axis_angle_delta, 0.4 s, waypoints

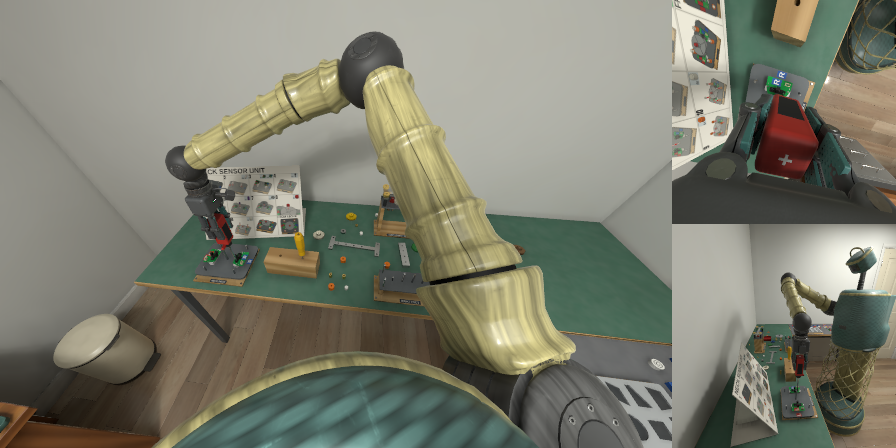R 744 96 214, 0 0 -100, -85 53 0, 42. Base. Head -24 44. Camera 123 -34 726, 66 -30 -69, -41 -91 0

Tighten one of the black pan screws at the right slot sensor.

position: 0.0 0.0 -0.8; rotation: 0.06 0.78 0.62 0.2; gripper: 3.2
base: 0.0 0.0 0.0
